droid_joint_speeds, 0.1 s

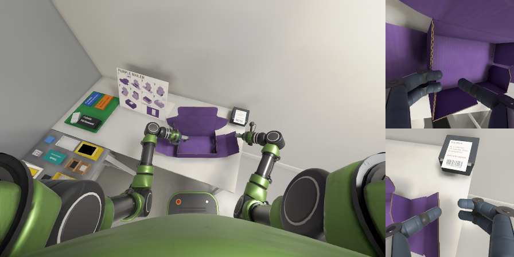R joints 30 -6 106 53 -94 53, 506 -317 125, 58 3 -82, 1 -100 -3, 27, tips 0 -22 129, 12 21 130, -12 21 131. L joints 0 0 91 63 -89 87, 475 68 78, 7 -39 -92, -4 -92 39, 25, tips 0 22 129, 12 -20 130, -12 -20 130. Torso joints 737. Base. Head 0 60. Camera 97 -1 906, 50 0 -87, 0 -100 0

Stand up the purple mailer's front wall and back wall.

[0.24, 0.15, -0.48, -0.06, 0.08, -0.44, 0.79, 0.000, 0.000, 0.000, 0.000, 0.000, 0.000, 0.000, 0.000, 0.000, 0.00, 0.00, 0.00, 0.00, 0.00, 0.00, 0.75, 0.000, 0.000, 0.000, 0.000, 0.000, 0.000, 0.000, 0.000, 0.000, 0.000, 0.000, 0.000, 0.00, 0.00, 0.00]
